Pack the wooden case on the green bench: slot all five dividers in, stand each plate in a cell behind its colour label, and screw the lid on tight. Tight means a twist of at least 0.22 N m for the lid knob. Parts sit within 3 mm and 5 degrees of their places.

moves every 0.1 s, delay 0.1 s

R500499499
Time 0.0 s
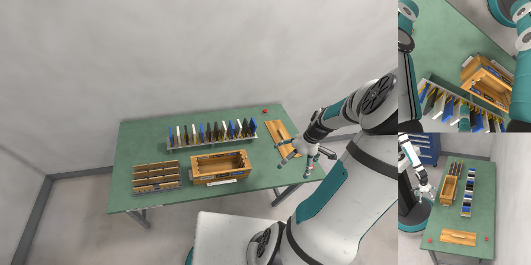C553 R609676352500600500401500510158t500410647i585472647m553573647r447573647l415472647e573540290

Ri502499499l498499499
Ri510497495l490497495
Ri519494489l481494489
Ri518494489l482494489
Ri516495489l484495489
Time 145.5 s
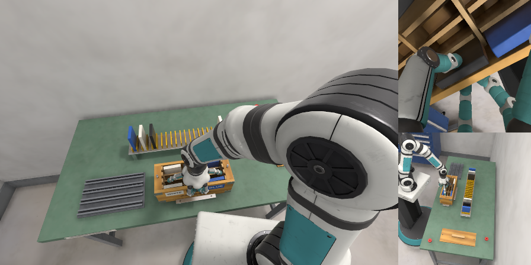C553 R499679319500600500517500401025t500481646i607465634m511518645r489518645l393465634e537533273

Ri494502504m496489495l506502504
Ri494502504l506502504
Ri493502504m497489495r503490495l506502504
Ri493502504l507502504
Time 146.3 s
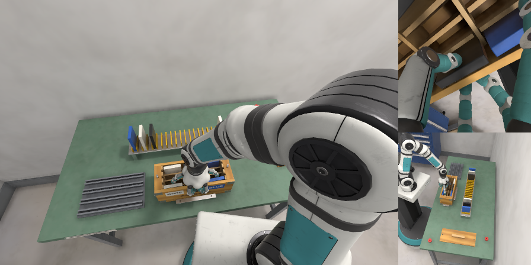C553 R499678319500600500517500401025t500480646i591470644m511517646r489517645l407470643e538533273

R501486500t500514492m498488494l503501501
R500486500l501500500
R500487501r501489495
R500489501m499488494l501501500
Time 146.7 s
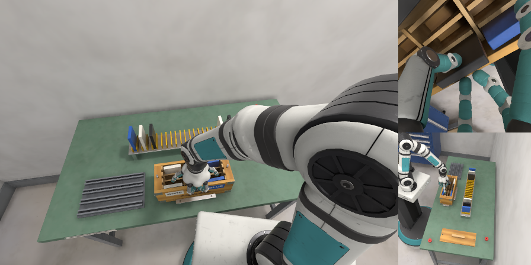C553 R499674319500600500517500401024t500480646i589471645m511517646r489517645l410471645e540532270

R501493501t500513493m495491495r505492495
hold
R501498498r505497498
Rr502496498
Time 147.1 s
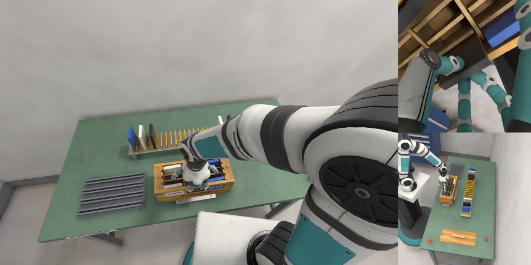C553 R499671320500600500517500401013t500485644i589471645m508511643r492512642l411471645e542532268

Rr501495498
R501498500t500510495m498495498
R501496501
R501495502r501494498
R501495502m498494497
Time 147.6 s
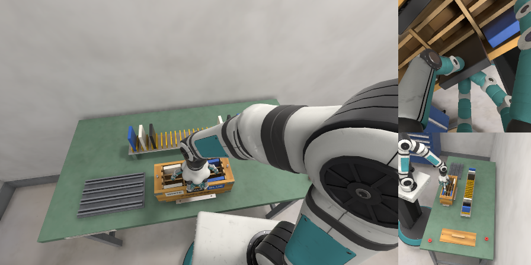C553 R499671320500600500517500401013t500486644i589471645m508511643r492511643l411471645e542532268

R500493502t500510494m498493497r501493497
R500490501t500511494
R501489500
R501490500
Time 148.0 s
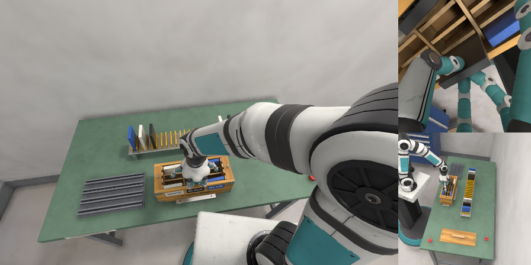C553 R499668321500600500517500401012t500485644i589471645m508511643r491511643l411471645e543531267

R501494500
R501497500
Rt500512493m499493497r501492497
hold
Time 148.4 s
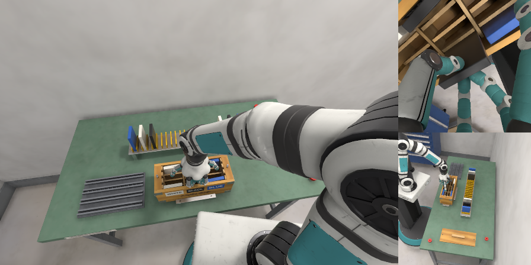C553 R499665321500600500517500401012t500485645i589471645m508511643r491511643l411471645e544531265

R501497500
R501491500
R501482499
R501471499m500492497r500492497
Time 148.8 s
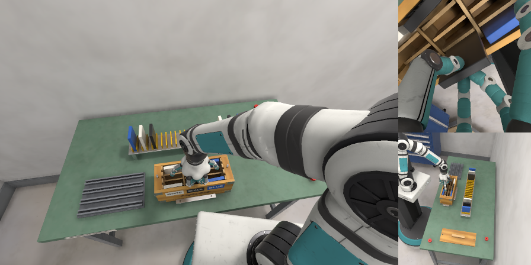C553 R499664322500600500517500401012t500485645i589471645m508511643r491510643l411471645e545531264

R500465501
R498465506499500500500
R497471511498500499500
R496484515497500499500
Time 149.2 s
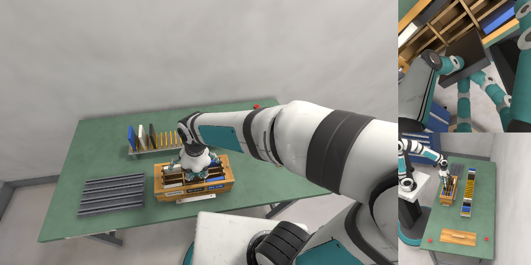C553 R498650323500600500517500401012t500485645i589471645m508510644r491510644l411472645e551530257

R497495514497500500500
R499499508m500492497r500491496
hold
R501499499
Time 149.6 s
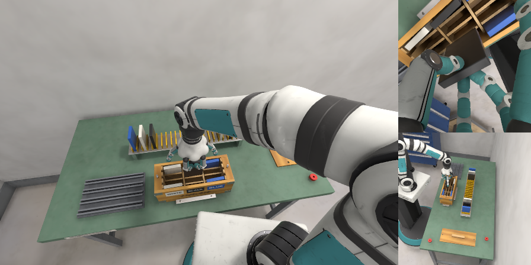C553 R497647328500600496517496402012t500485645i589471645m508510644r491510644l411472645e548530260

hold
hold
R501500500500499499500t500514492m501492497r499492496
R501502500500498499500
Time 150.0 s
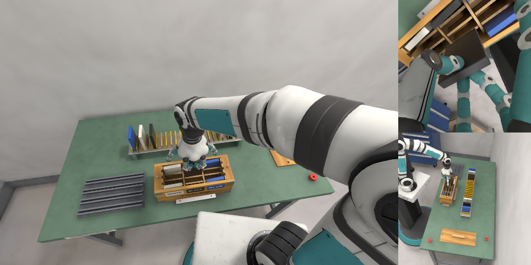C553 R496647328500600496517496402012t500485645i589471645m508510644r491509643l411472645e548530261

R500503500499498499500
R501504499499498499500
R501508499
R501514499
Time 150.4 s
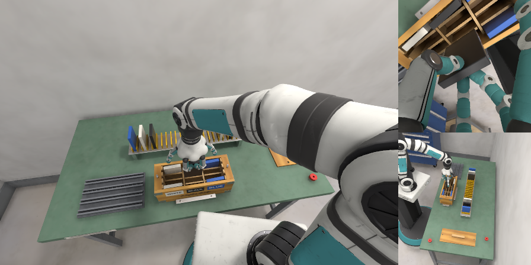C553 R496648328502600495520495402012t500485645i589471645m508510644r491510643l411472645e547531262

R501525500m502492497r498492497
R501534500
R501538499
R501536499
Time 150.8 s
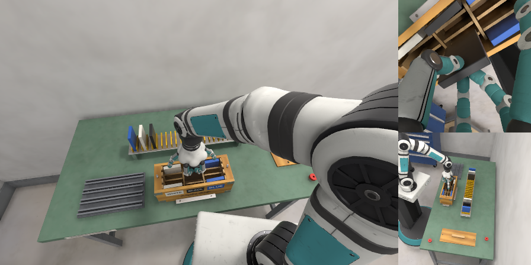C553 R496659328502600495520495402012t500485645i589471645m508510644r491509643l411472645e542532268

R500530499
R501524499
R501515498
R501507499
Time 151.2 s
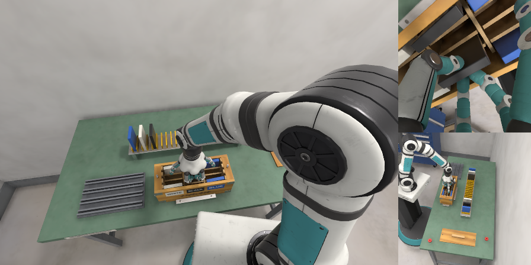C553 R496673328502600495520495402012t500485645i589471645m508510644r490509643l411472645e536535277

R501502499
Rt500515491m503492497r498492497
hold
hold
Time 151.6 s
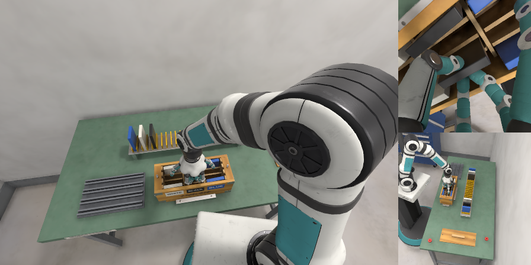C553 R496676328502600495520495402012t500485645i589471645m509510644r490509643l411472645e535535278

Rt500508496m501496499r499496499
Rt500499500m499500500r500499500
Rm500501500r499500500
Rm501500500r499501500
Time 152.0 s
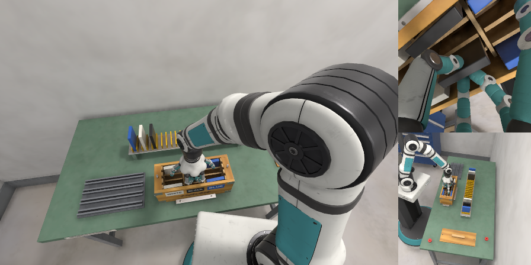C553 R496676328502600495520495402014t500483646i589471645m508511644r490510644l411472645e535535278

Rt500500499m502501499
Rt500499500i502499499m502501500r499502500l498499499
Rt500499500m502502500
Rt500499500
Rm501501500r500499500
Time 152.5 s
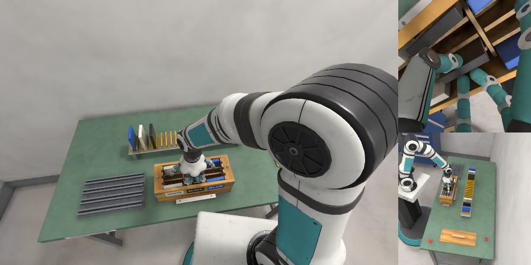C553 R496676328502600495520495402017t500482646i590471645m510512644r489512644l410471645e535535278

hold
Ri503499499r501500500l497499499
hold
hold
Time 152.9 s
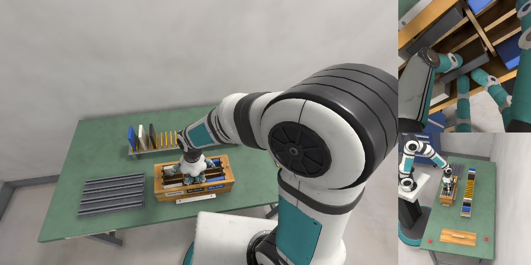C553 R496676328502600495520495402018t500481646i592470644m511513644r489512644l408470644e535535278

R501500500502501500500t500502501i520494486m500502503r500502503l480493486
R500499500503502501500t500503501m499501503r501501503
R500499500503502502500t500504501m499499502r501500502
R501499499503502502500t500505500m497496500r503497500
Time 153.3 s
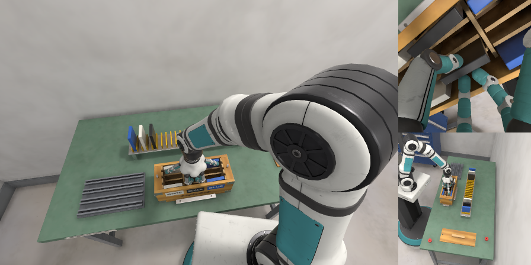C553 R496676328501600498518498402019t500483647i609465632m511515647r490514647l391464632e535535278

R501499499502502501500t500505500i502499498m496495500r503496500
Rt500501500m496495500r501499500
Rt500506497m497496497r503496497
Rt500512492i497501503m495492493r506491493l503501503
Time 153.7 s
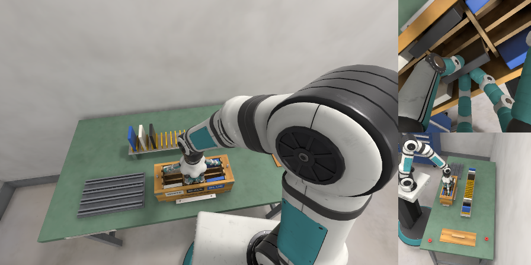C553 R496676328500600500516500401014t500485648i612463630m508512648r491512648l388463630e536534276

Rt500517489i493502506m493489491r508488491l506502506
Ri493502506r506489493l507503506
Rt500515491i493502506r506488493l507503506
Ri494502505l506502505
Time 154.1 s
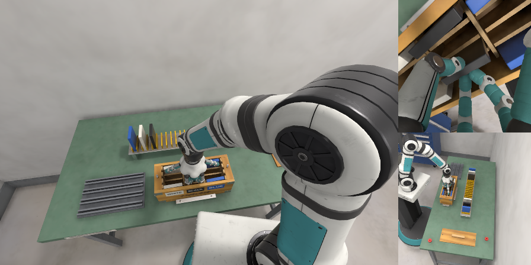C553 R496676328500600500516500401011t500487646i607465634m508512646r493512646l393465634e536534277

Ri494502505m494488493l506502505
hold
R501498499
R501492499
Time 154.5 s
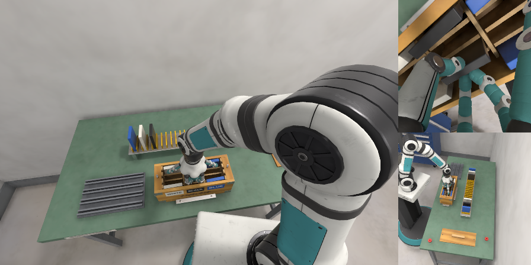C553 R496676328500600500516500401011t500487646i600467640m508512646r493512646l400468640e536534277

R501484499
R501472500m495488493r505488493
R501463500
R501459499
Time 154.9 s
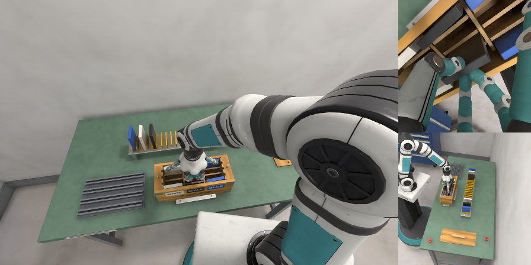C553 R496667328500600500516500401011t500487646i600467640m508512646r493512646l400468640e540533272

R501459498
R502461493
R502465487r504487493
R503477484500499500500
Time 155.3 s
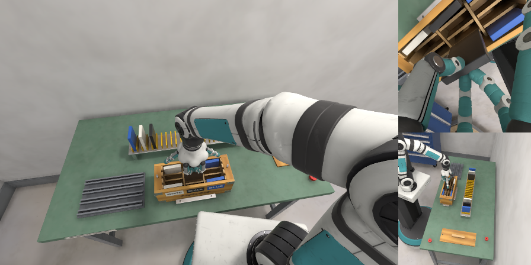C553 R497650326500600501516501401011t500487646i600467640m508512646r493512646l400468640e548530261

R503488485
R502495491500500500500
hold
Rm496487493r504487493
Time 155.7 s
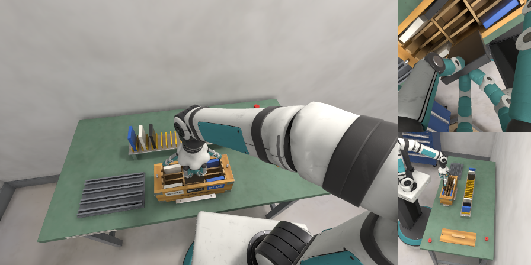C553 R497645321500600501517501401011t500487646i600467640m508512646r492511646l400468640e553530254

hold
hold
R502501500500498500500
R502505500500497499500
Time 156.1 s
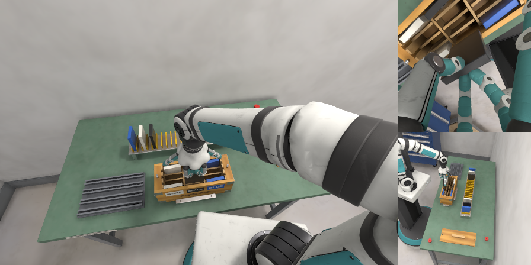C553 R497646321500600501517501401011t500487646i600467640m508511646r492511646l400468640e553530254

R501512500
R501520500
R501531500
R501540499500499500500
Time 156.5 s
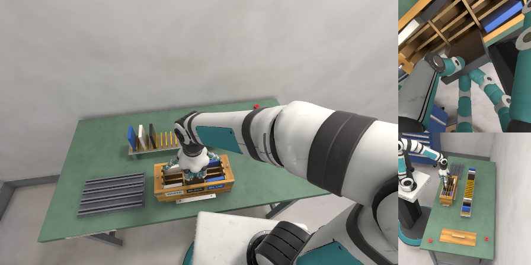C553 R497653322501600501519501402011t500487646i600467640m508511646r492511646l400468640e551530257

R501541499500497500500m497487493r503487493
R500534499500496501500
R501522499500497501500
R501511499
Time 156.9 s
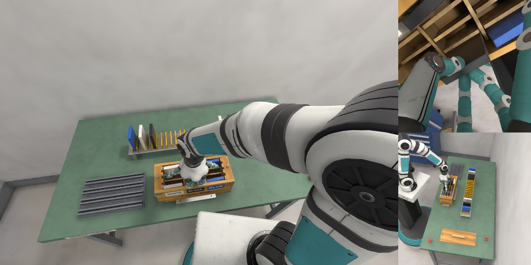C553 R497670321501600500523500403011t500487646i600467640m508511646r492511646l400468640e542532267

R501503499
R501500499
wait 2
Rt500508496m499493497r501493497
Rt500501500m500499500r500499500
Rt500499500m500501500r500501500
